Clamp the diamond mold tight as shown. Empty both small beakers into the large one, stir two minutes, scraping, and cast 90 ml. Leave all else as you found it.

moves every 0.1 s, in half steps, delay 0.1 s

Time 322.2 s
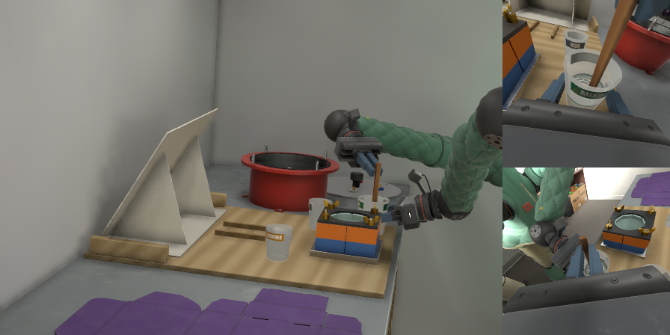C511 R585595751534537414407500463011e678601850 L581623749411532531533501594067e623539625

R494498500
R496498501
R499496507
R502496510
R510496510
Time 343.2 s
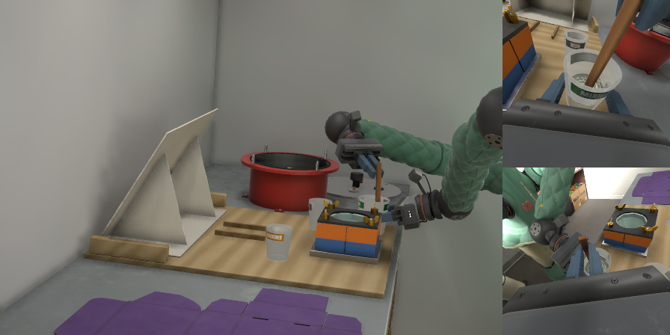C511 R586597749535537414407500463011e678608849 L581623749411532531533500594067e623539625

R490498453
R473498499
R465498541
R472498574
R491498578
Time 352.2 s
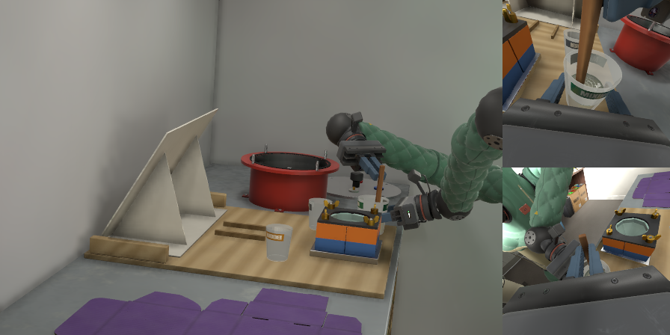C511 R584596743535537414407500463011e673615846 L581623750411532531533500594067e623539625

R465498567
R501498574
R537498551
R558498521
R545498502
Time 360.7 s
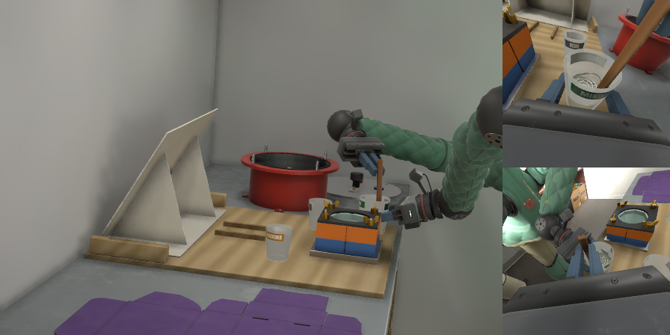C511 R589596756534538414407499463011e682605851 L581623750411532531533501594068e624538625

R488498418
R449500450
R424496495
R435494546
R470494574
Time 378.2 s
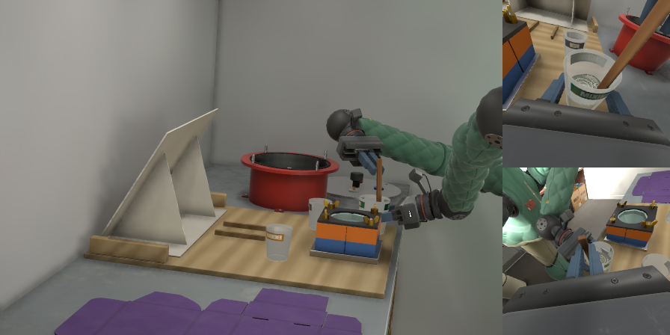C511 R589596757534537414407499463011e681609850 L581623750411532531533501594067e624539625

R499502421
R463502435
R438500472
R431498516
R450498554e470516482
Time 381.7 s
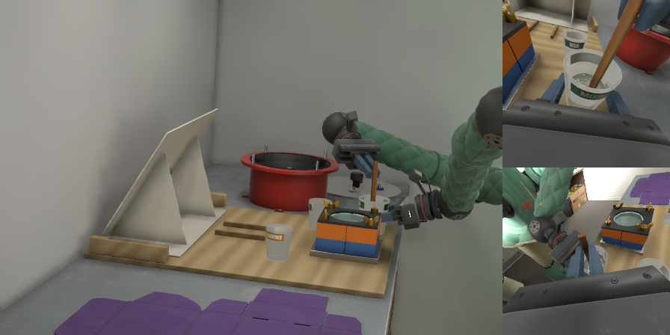C511 R585597755534536413407499463011e676617847 L581623750411532531533500594067e623539625

R525498491
R504498467
R478498448
R461498442
R454496458
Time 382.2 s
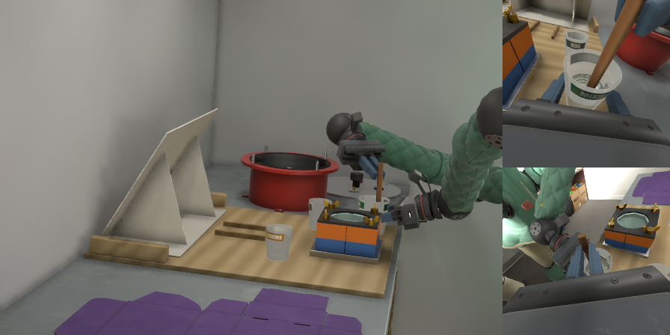C511 R586597749535537414407499462011e677616848 L581623749411532531533500594067e623539625

R460496481
R479496510
R505498530
R534498542
R554496539
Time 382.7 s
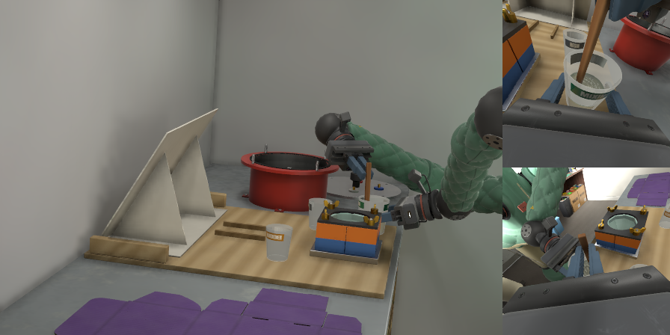C511 R580597750534536413407499463011e668624842 L581623750411532531533500594067e623539625

R562496525
R552498507
R530498484
R500498472
R467498468
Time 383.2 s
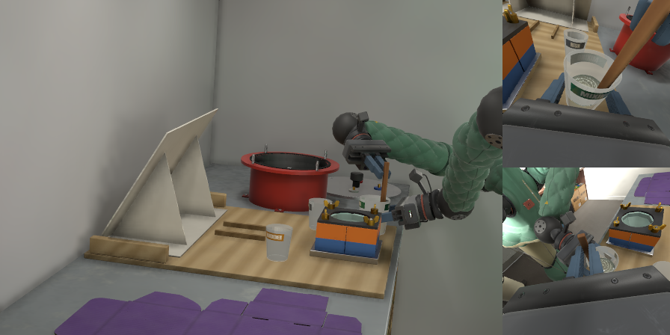C511 R591597752534537413407498463011e683609851 L581623749411532531533501594067e623539625

R445498474
R438498486
R451496502
R476498516
R507496521
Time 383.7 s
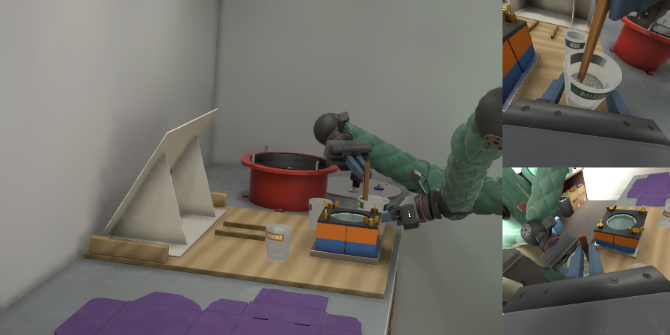C511 R578597750535537414407499463011e667625842 L581623750411532531533500594068e623539625

R540496519
R564496509
R572496492
R562498480
R534498471
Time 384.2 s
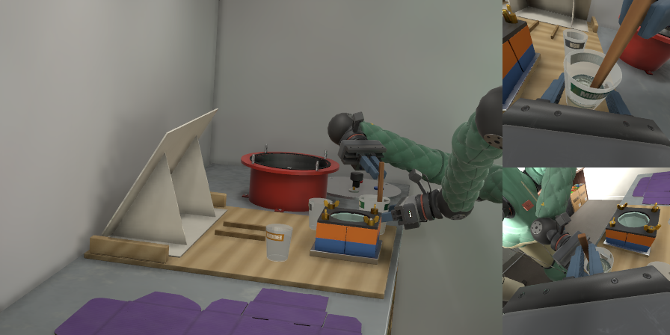C511 R589597752534537413407499463011e678615848 L581623750411532531533501594067e623538625

R500498475
R463500489
R441498506
R435496520
R447496529
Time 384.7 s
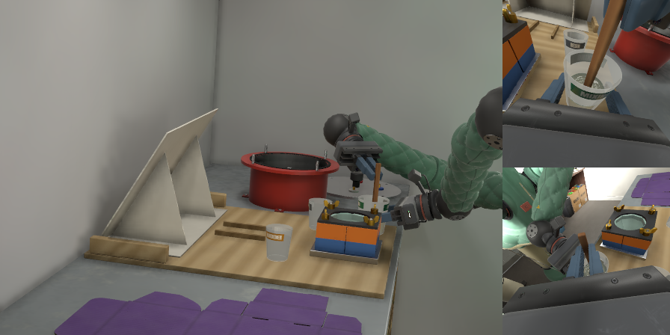C511 R583597750535536414407499463011e673621845 L581623750411532531533500594067e623539625

R473496527
R504496518
R537496502
R561496484
R569496461
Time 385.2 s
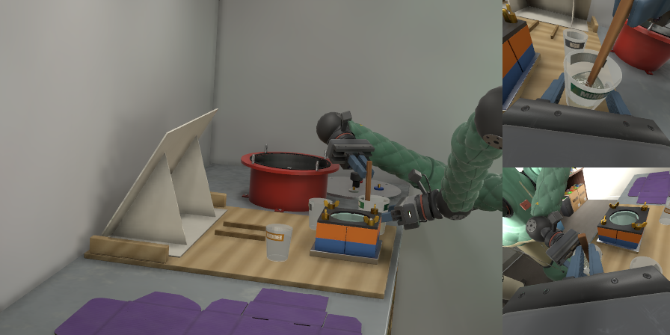C511 R582597754534537413407499463011e671622844 L581623750411532531533500594067e623538625

R558498450
R531498452
R501498470
R469498503
R448498533
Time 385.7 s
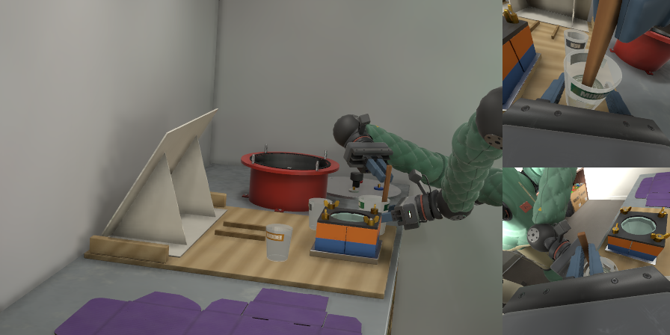C511 R590597745534537414407499463011e677618847 L581623749411532531533500594067e623539625

R443498553
R455496557
R479498547
R503496525
R531496494
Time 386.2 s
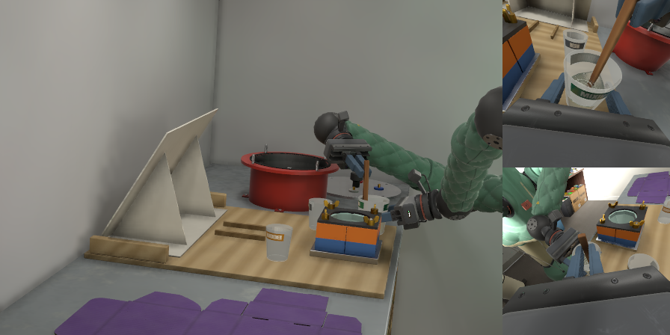C511 R579598757535536413407499463011e671623844 L581623750411532531533500594068e623539625

R548496463
R552496436
R540498427
R522500435
R500500463
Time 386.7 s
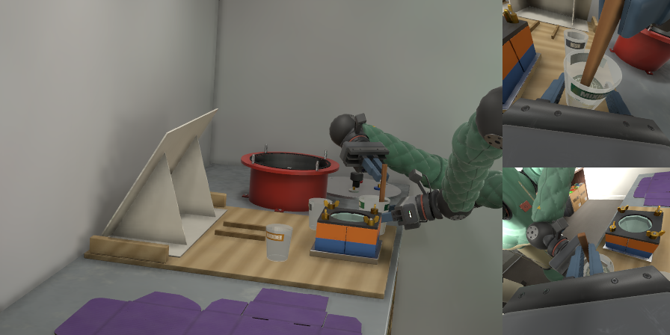C511 R589598745534537414407499463011e675620846 L581623749411532531533500594067e623539625

R476498507
R464498548
R464498574
R477498575
R495496557
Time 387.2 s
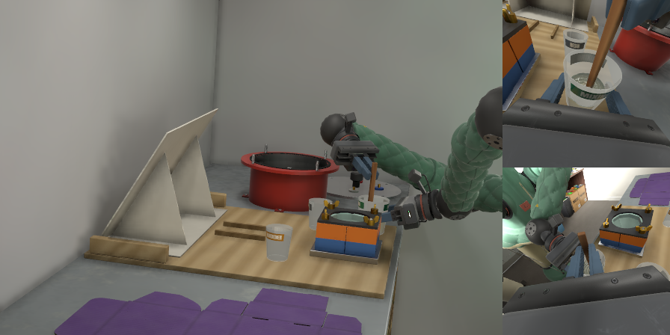C511 R582598753534536413407499463011e672623844 L581623750411532531533500594068e623539625

R512496531
R524498493
R529496459
R525496426
R515496419
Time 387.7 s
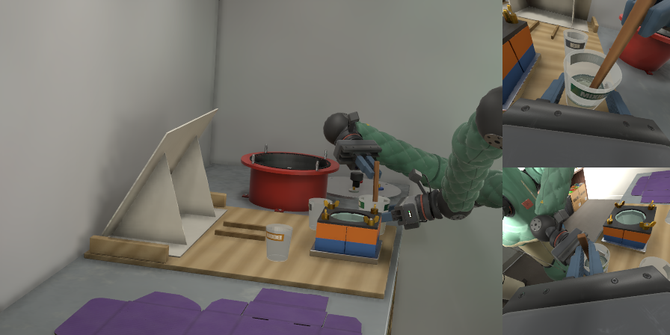C511 R586598753534537414407499463011e676619847 L581623749411532531533500594067e623539625

R501498434
R487498462
R472498509
R467498551
R474498578
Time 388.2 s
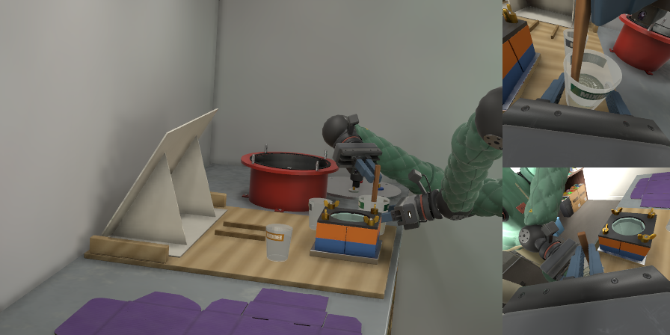C511 R583598745534537414407499463011e668626842 L581623750411532531533500594067e623539625

R496498575
R527498546
R541498515
R531498500
hold
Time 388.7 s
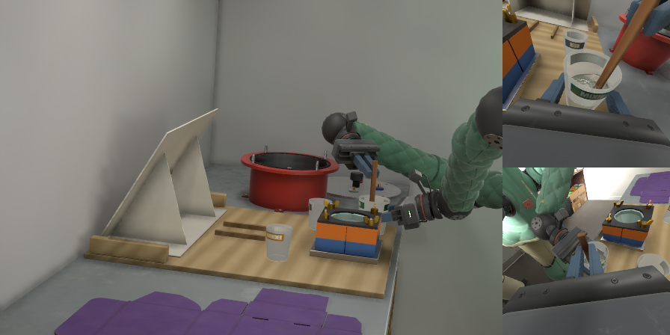C511 R585598757534536413407499463011e676620847 L581623750411532531533500594067e623539625

R504498499
hold
R510498496
R532498478
R552498458504498499500
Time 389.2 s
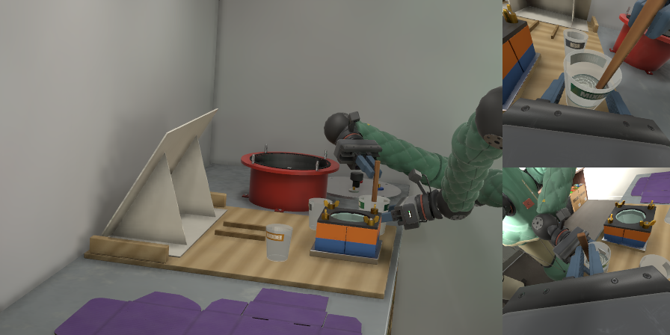C511 R586598756534537413407498463011e678619847 L581623750411532531533500594067e623539625

R532498442e487528490
R495498434
R461500442
R432498484
R428498530
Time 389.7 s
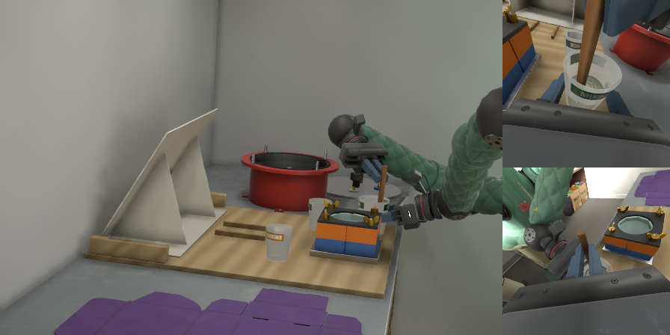C511 R586598743535538414408500462011e672625844 L581623749411532531533500594068e623539625

R455498571
R497498581
R535496559
R555496529
R561496501e561454535
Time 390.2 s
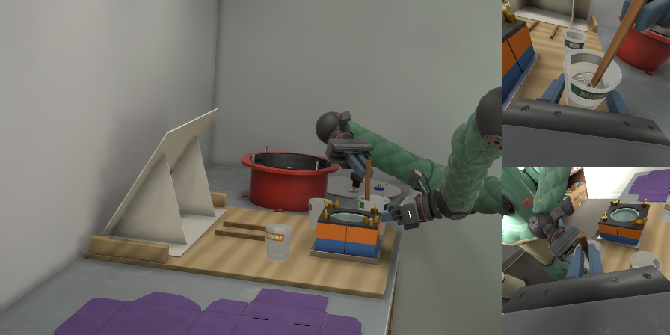C511 R582598758535538414407499462011e671624844 L581623750411532531533501594068e624539625

R559496463e540466522
R547496434e507504501
R512498428e457570469
R478498437e425594448
R451500455
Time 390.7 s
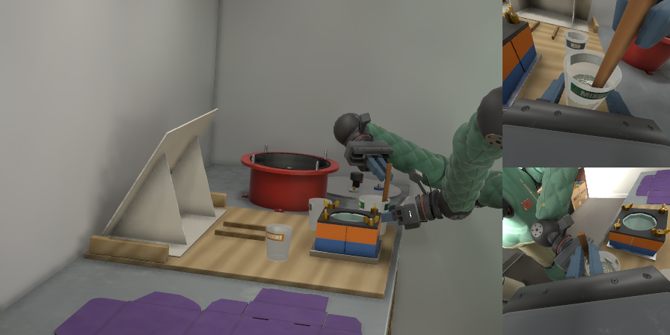C511 R590598747535538414407499462011e678620847 L581623749411532531533501594068e623539625

R432496498
R434496542
R468496575
R511496578
R546496550
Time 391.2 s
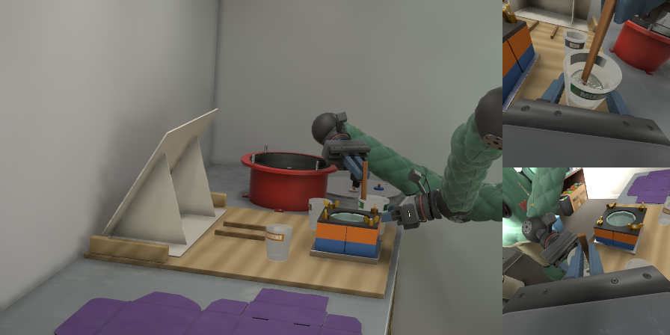C511 R578598754535537414407500462011e665630839 L581623750411532531533500594068e623539625

R564496521e568450542
R565496485e561440538
R553496446e530468518
R530498423e483526489
R492498431e440572461
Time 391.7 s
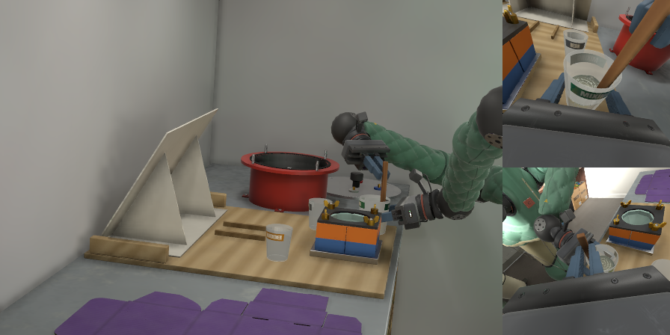C511 R591598752534538414407499462011e680616849 L581623749411532531533501594068e623538625

R463498444
R442498479
R431496522
R448496564
R494496584
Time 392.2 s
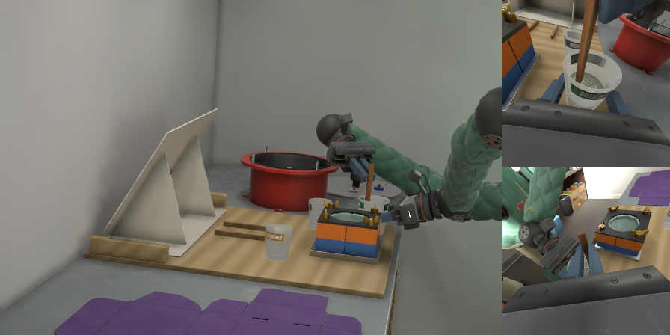C511 R579598748535538414408500462011e665629839 L581623750411532531533500594068e623539625

R532496570
R558494532
R566496501e568440542
R558496467e551432533
R542496432e509472508
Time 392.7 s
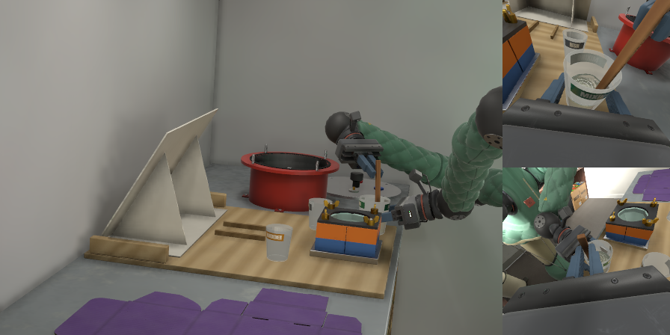C511 R588598758534538414407499463011e679618848 L581623750411532531533501594067e624538625

R512498422
R477500438
R450498459
R441496495
R437496539
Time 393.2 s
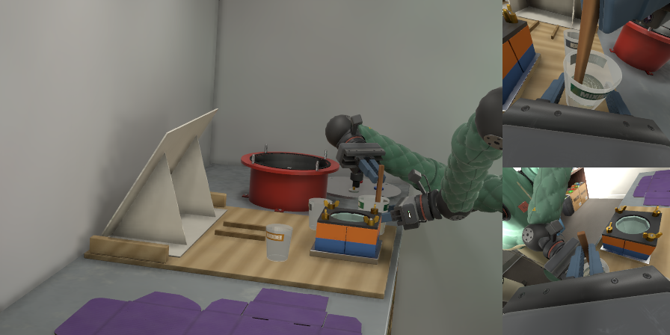C511 R584598744535538414408500462011e671623844 L581623750411532531533500594068e623539625

R465496572
R509496585
R546494559
R558496518e564446538
R564498489
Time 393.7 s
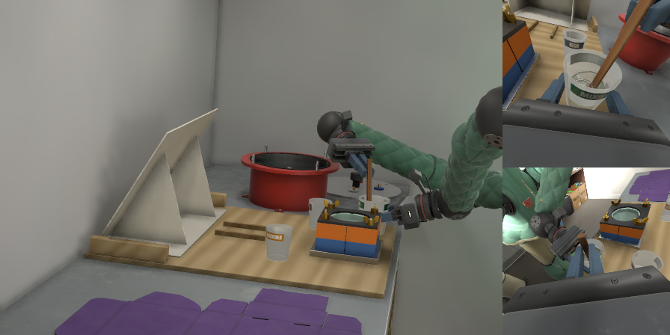C511 R583598759535537414407499462011e674620846 L581623750411532531533501594067e624538625

R552496461
R535496428
R503498419
R465500441
R439498468
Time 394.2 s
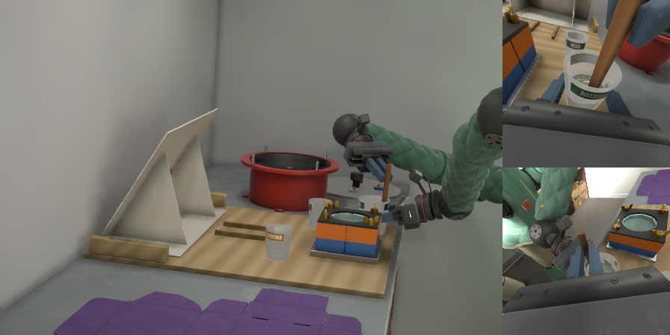C511 R590598746535538415408500462011e678616848 L581623749411532531533500594068e623539624

R435496512
R445496556
R488496581
R532496579
R560494542e575436546
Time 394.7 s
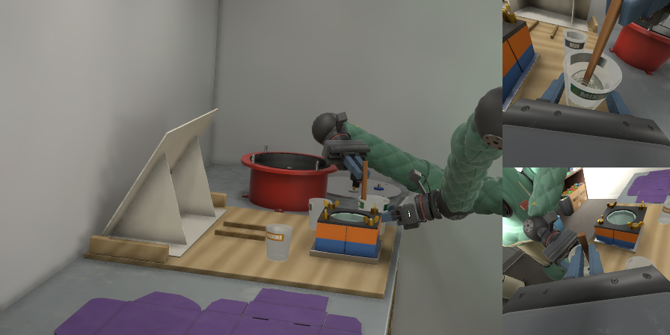C511 R579598756535537414407500462011e668624842 L581623750411532531533500594068e623539625

R565496499e563436536
R561496470
R538498439
R512498416
R472498431
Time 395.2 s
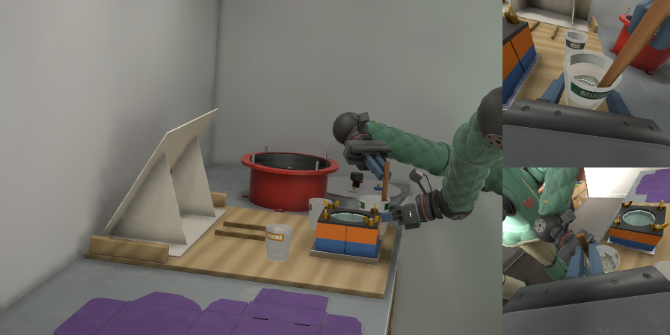C511 R591598750534538414407499462011e683609851 L581623749411532531533501594068e623539624

R439498460
R429496506
R442496550
R484496577
R528496578
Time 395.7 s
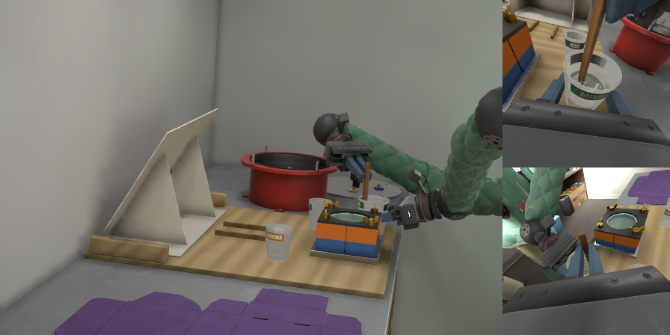C511 R578598751535537414407500462011e666625841 L581623750411532531533500594068e623539625

R558494546e575436546
R568496502
R566496470
R543498444
R512496428
